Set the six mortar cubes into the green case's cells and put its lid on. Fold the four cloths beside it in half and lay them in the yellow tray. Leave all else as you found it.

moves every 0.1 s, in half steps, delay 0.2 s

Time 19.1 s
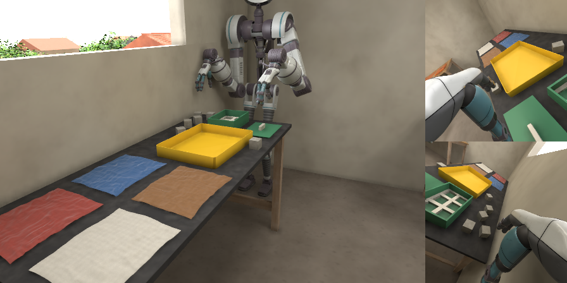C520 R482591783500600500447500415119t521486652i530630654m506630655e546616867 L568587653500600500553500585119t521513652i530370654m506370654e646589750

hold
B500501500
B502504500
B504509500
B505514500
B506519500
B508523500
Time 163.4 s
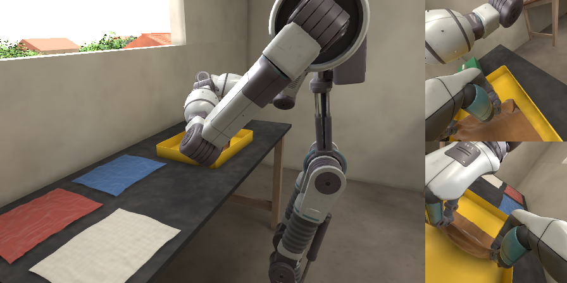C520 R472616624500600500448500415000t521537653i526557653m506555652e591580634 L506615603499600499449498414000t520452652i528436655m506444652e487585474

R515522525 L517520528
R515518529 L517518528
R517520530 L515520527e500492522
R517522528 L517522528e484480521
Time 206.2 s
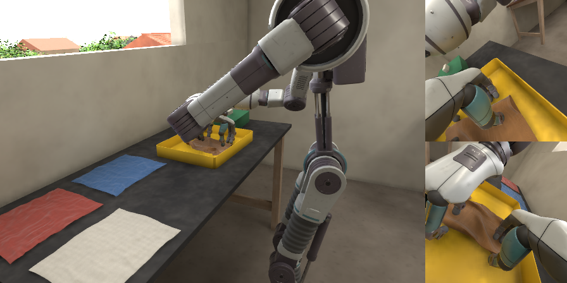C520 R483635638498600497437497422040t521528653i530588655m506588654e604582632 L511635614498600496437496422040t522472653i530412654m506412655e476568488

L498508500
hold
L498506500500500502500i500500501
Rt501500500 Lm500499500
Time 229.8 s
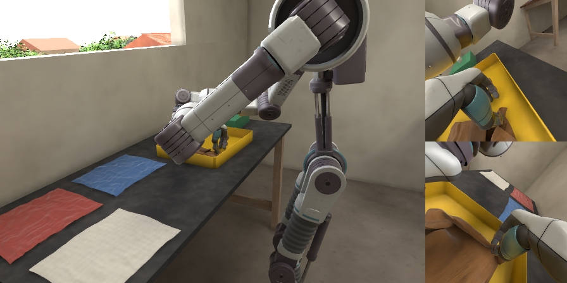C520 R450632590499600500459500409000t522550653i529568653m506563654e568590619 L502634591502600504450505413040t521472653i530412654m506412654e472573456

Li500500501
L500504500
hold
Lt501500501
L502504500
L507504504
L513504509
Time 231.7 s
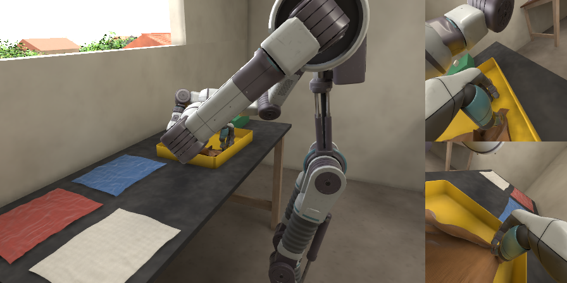C520 R450632590499600500459500409000t522550653i529568653m506563654e568590619 L511634597502600504450504413039t522472653i530412655m506412654e475576463

L516504509t500500501
L516504509
L511502506
hold
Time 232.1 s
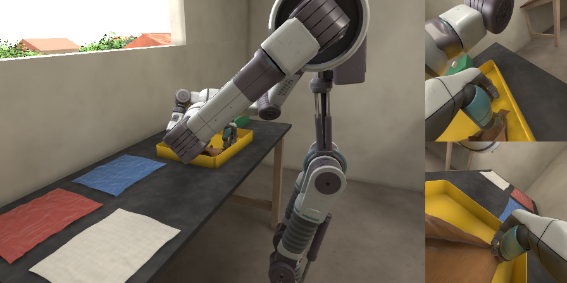C520 R450632589500600500459500409000t522550653i529568653m506563654e568590619 L515634599502600504450504413041t521473653i530412655m506412654e476577465

Lt502497500
R498500500 Lt502497499
Lt502497499
Lt503497499
hold
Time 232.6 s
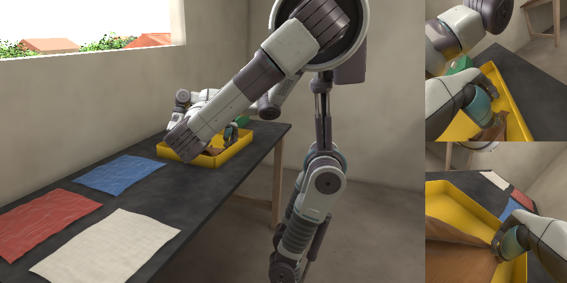C520 R450632589500600500459500409000t522550653i529568653m506563654e568590619 L516634599502600504450504413040t521473653i530412655m506412654e476577466

Rt502520492i500489496m500494497
Rt501511496i500494498m500499499
Rt500501499i500500501m500505500
Rt500497500i500502501m500507500
Rt500497500m500506501
Rt499497501m500504501
Rt499495500i500503500m500504500 Lt501499501
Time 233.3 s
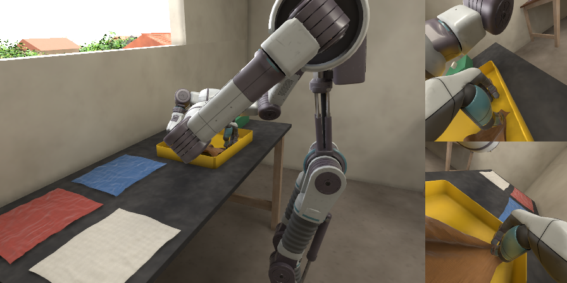C520 R450632589500600500459500409000t522548653i529569654m506568654e568590619 L516634599502600504450504413039t522472653i530412655m506412654e476577466

R500502500t500497500m500502500 Lt501500501
hold
hold
Rt500497500i500503500m500503500 Lt500501500
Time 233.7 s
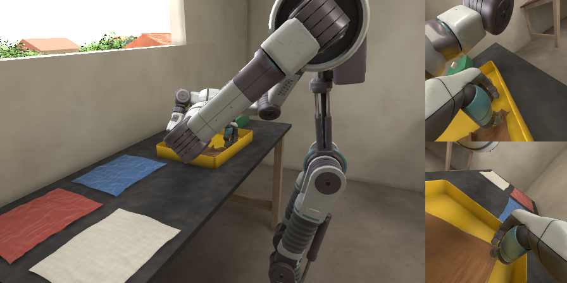C520 R450632589499600500459500409008t521544653i530572654m506572654e568590619 L516634599502600504450504413038t522471653i530412655m506412654e476577466

hold
hold
Lt500501500
R500502500t500497500i500503500m500503500 Lt500502500
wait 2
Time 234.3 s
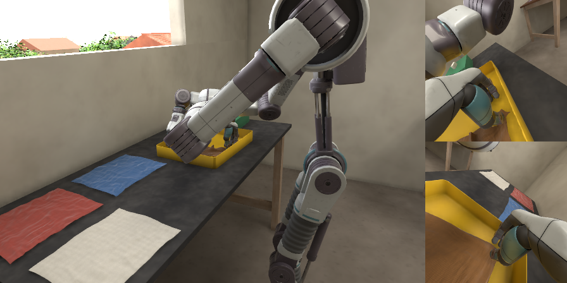C520 R450632589499600500459500409014t521541653i530575654m506575654e568590619 L516634599502600504450504413039t522471653i530412655m506412654e476577466

hold
R500498500t500497500i500503500m500503500
R498496498
R495488493i500503500m500503500
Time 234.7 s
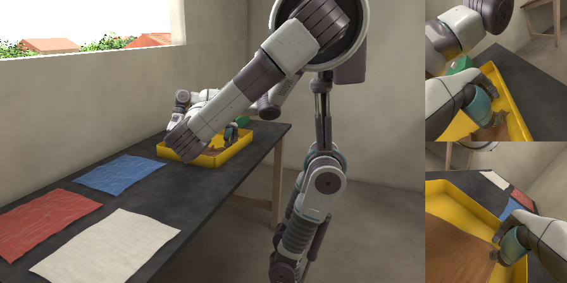C520 R450632589499600500459499409020t521538653i530577654m506578654e568590619 L516634599502600504450504413039t522472653i530412655m506412654e476577466

R493476486t501498500i500502500 Lt499502501
R491466484t501498500i500503500m500502500
R493462486
R499462494t500497500i500503500m500503500 L498504500t499503500
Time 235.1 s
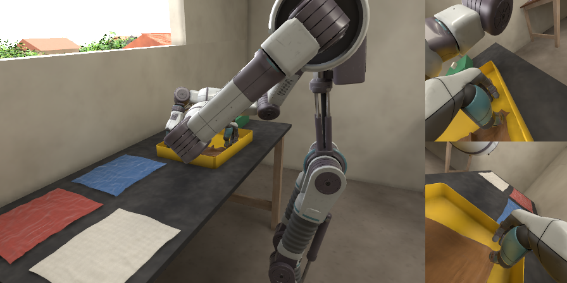C520 R449629587499600500459499409026t521535653i530581654m506581654e567589619 L516634599502600504450504413039t522472653i530412655m506412654e476577466

R506462499500502500500
R511462504500504500500t500497500i500502500m500503500
R517462507500506500500
R520464512500508498500t500497500i500502500m500502500e516498509
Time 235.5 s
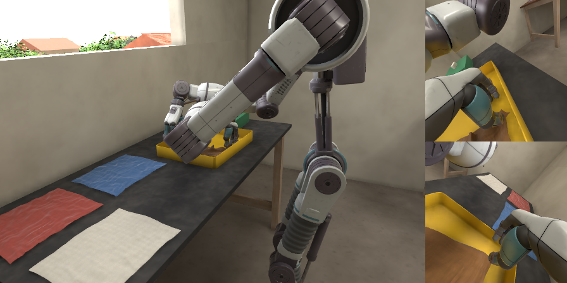C520 R449620586499600500458500409032t521532653i530584654m506584654e565588620 L516634599502600504450504413040t521472653i530412655m506412654e476577466

R522466512500508498500t500498500i500502500
R518468510500506498500t500498500i500502500m500502500 Lt500502500
R514470511500506500500
R511478508t500498500i500502500m500502500
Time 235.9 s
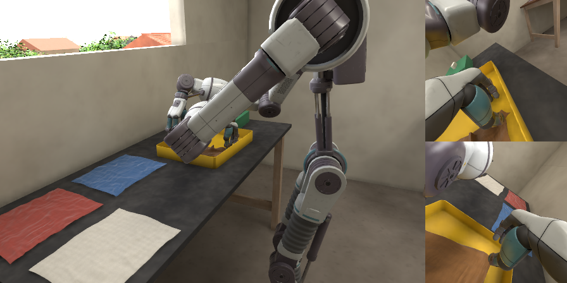C520 R453614588500600500454500411036t521530653i530586654m506586655e569587623 L516634599502600504450504413040t521472653i530412655m506412654e476577466

R509484504498502500500i500501500
R505490503
hold
hold
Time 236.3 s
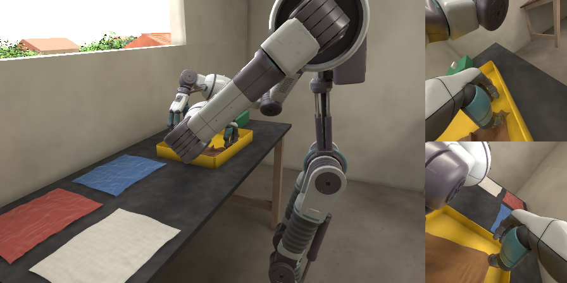C520 R456608589500600500451500413040t521528653i530588654m506588655e571586625 L516634599502600504450504413040t521473653i530412655m506412654e476577466

hold
hold
R496492499i500501500 L498484500
R489484496t500499500m500501500 L496464499m500499501
R472482488 L489440494m500499500
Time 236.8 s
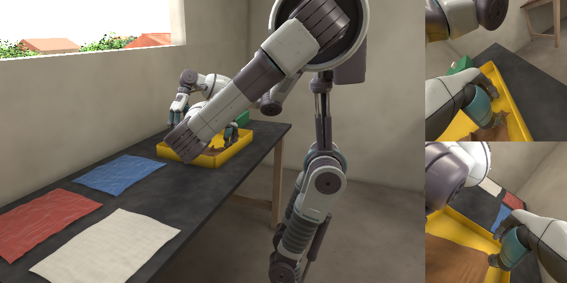C520 R456608590500600500451500413041t521528653i530588654m506589655e571586625 L516634599502600504450504413040t521473653i530412655m506412654e476577466

R454488483t500498500i500502500m500502500 L481430484i500499500m500498500
R445492479 L464430475
R443492477 L451436468i500498500
R443494479t500499500i500501500m500501500 L446444463m500499500
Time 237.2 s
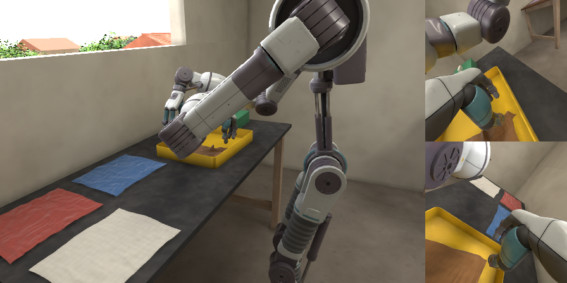C520 R449604587500600500451500413043t521526653i530590654m506590655e565585624 L513621597502600504450505413043t521474653i530411655m506411654e473573464

R443496477t501498500i500501500m500502500 L443450460t500501500m500499500
R445498477502502500500i500501500 L437466457i500499500m500498500
R446500475i500501500 L432478454498502500500m500499500
R443500477t500499500i500501500 L428490451t500502500i500498500m500499500
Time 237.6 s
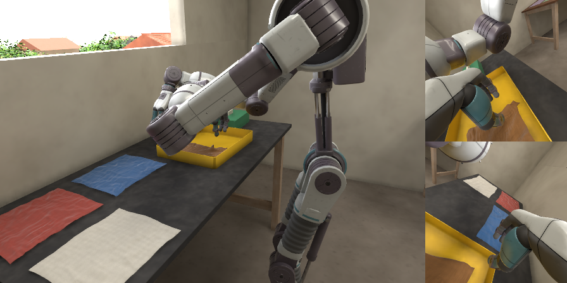C520 R437603583500600500451500413046t521525653i530591655m506592655e552583620 L501610589502600505450505413044t521474653i530410655m506409654e466566456

R443502477t500498500i500502500m500501500 L424494450498500500500e481472451
R446502475i500501500 L426498451496500501500t500502500i500498500m500498500
R446502475i500501500m500501500 L426498451m500499500
R446504475 L426496451t500502500i500499500m500498500
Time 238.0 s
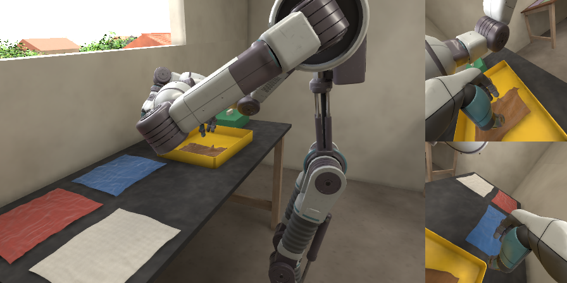C520 R425603578501600500450501413049t522523653i530593655m506593655e541581615 L486607579502600503450504414048t521476653i530408655m506408654e462561445

R445504477t500499500i500501500m500501500 L425496448498498502500m500499500
R444502475 L427498449i500498500m500498500
R444502475t500498500i500502500m500502500 L424498450i500499500m500499500
R446504475 L424498450498500500500t501502500i500498500m500498500
